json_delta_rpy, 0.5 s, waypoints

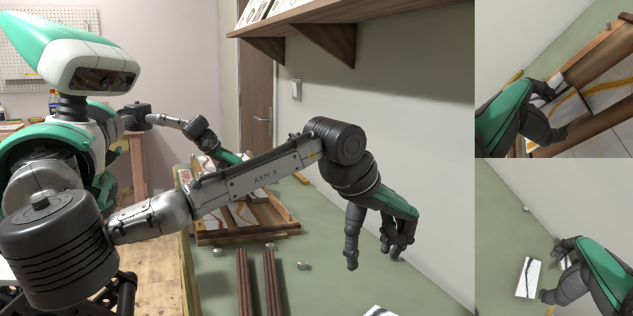R 552 -417 170, 0 0 -100, 96 28 0, 64, tips 15 7 124, 24 86 125, 6 86 126, -10 40 66, -22 39 60. L 459 203 77, 0 7 -100, -100 0 0, 51, tips 16 -14 124, 24 -80 125, 7 -80 125, -10 -43 56, -22 -42 51. Base. Camera 242 -888 463, 20 95 -25, 98 -21 -2

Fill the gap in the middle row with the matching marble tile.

{"right": {"position": {"x": -0.2, "y": -0.1, "z": 0.1}, "thumb": {"thumb_x": 0.1, "thumb_y": 0.6, "thumb_z": -0.1}, "index": {"index_x": 0.0, "index_y": 0.2, "index_z": 0.0}, "middle": {"middle_x": -0.1, "middle_y": -0.6, "middle_z": 0.1}, "ring": {"ring_x": -0.1, "ring_y": 0.0, "ring_z": -0.2}, "little": {"little_x": 0.3, "little_y": 0.8, "little_z": -0.7}}, "left": {"position": {"x": -1.4, "y": -1.8, "z": -12.5}, "rotation": {"roll": -2.4, "pitch": -3.4, "yaw": -0.5}, "grip": 0.37, "thumb": {"thumb_x": 0.1, "thumb_y": -9.2, "thumb_z": -1.1}, "index": {"index_x": -0.9, "index_y": 5.3, "index_z": 0.2}, "middle": {"middle_x": -0.3, "middle_y": 4.6, "middle_z": -0.8}, "ring": {"ring_x": -0.1, "ring_y": -0.2, "ring_z": -0.4}, "little": {"little_x": 0.6, "little_y": 0.7, "little_z": 0.3}}, "base": {"forward": 0.1, "left": 0.0, "turn_left": 0.0}}
